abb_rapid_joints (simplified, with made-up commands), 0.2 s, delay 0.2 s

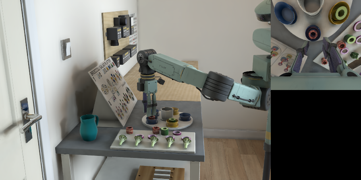R joints -55 108 77 99 70 100 101, 711 23 79, 0 0 -100, -53 85 0, 43. Torso joints 534. Base. Camera 647 1368 545, 9 -96 -26, -100 -8 -3
MoveAbsJ [-55.2,108.3,76.8,98.6,69.6,99.8,100.7], v10, fine, tool0;
g_MoveTo 43.4;
Set_torso [533.7];
Set_base [0.0,0.0,0.0];

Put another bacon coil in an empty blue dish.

MoveAbsJ [-54.3,106.8,79.6,82.8,74.3,102.1,116.3], v400, fine, tool0;
g_MoveTo 44.0;
